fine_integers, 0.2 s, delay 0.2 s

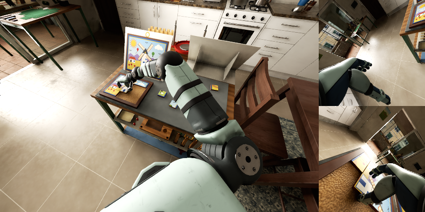R 686 -88 46, 15 13 -98, 79 58 20, 58, tips 13 3 105, 20 74 106, 5 74 105, -8 35 47. L 453 380 261, 0 0 -100, -99 -15 0, 81, tips 13 10 103, 18 -89 104, 3 -89 105, -11 -90 102. Base. Head -30 55. Camera 117 -35 576, 49 -29 -82, -50 -87 0
68648,-8779,4611,13769,27234,2779,5787,1265,323,10452,2023,7372,10554,548,7368,10530,-844,3486,4731,45329,37960,26063,-23811,20441,31,8060,1262,1030,10332,1774,-8899,10427,336,-8949,10526,-1055,-9013,10209,0,0,0,-5250,9602

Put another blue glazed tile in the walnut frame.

63444,-12726,7077,13672,27306,2627,6252,1265,132,10450,2022,7619,10552,547,7701,10527,-840,3399,5463,45308,37970,26077,-23806,20436,26,8060,1259,1028,10332,1776,-8899,10427,336,-8948,10526,-1057,-9013,10209,10,11,1,-5254,9602
